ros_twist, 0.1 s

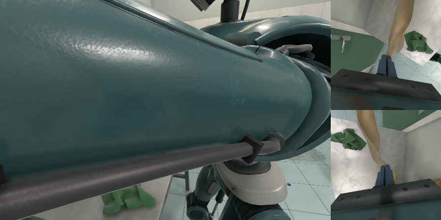R 477 -133 1196, 41 15 -90, 91 0 42, 2. L 478 98 1194, 41 -14 -90, -91 0 -41, 2. Base. Camera 172 407 1330, 6 -90 -42, -99 -1 -10

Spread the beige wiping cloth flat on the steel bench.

right_twist: {linear: {x: 0.000, y: 0.000, z: 0.000}, angular: {x: 0.00, y: 0.00, z: 0.00}}
right_gripper: {position: 0.001}
left_twist: {linear: {x: 0.000, y: 0.000, z: 0.000}, angular: {x: 0.00, y: 0.00, z: 0.00}}
left_gripper: {position: 0.000}
cmd_vel: {linear: {x: 0.000, y: 0.000}, angular: {z: 0.00}}
